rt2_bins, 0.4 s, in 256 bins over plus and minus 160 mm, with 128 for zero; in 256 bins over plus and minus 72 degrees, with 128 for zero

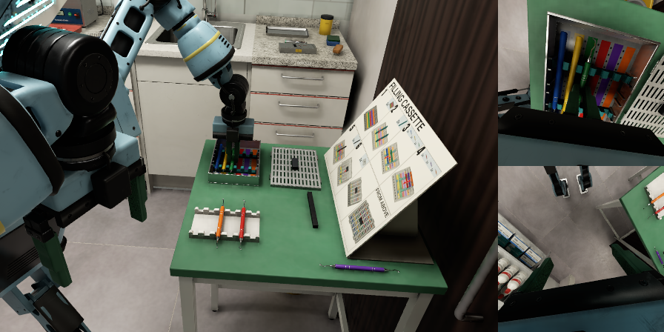R 365 8 294, 0 0 -100, 0 100 0, 110. L 198 608 25, 0 0 -100, 90 43 0, 9. Base. Camera 660 -203 629, -37 74 -56, 88 48 5

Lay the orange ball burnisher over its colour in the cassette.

0 128 128 128 128 128 128 0 128 128 127 128 128 128 200 128 128 128
